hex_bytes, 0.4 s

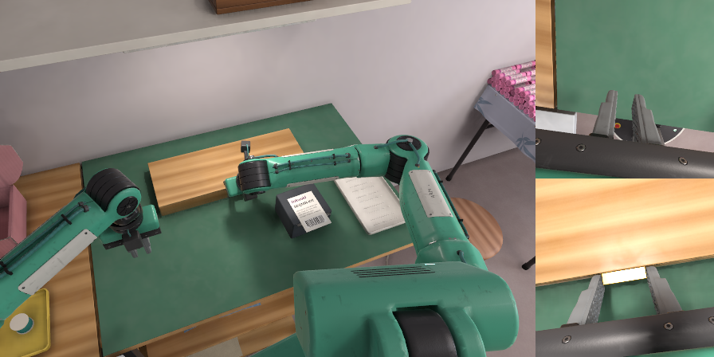R -42 862 650, -19 86 48, 93 0 36, 50. L -250 750 389, 0 100 0, 93 0 37, 18. Camera 913, 3 78 62, 100 -4 0

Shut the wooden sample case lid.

81480B7E97FE80F7F592A8007FF800800800800D5B
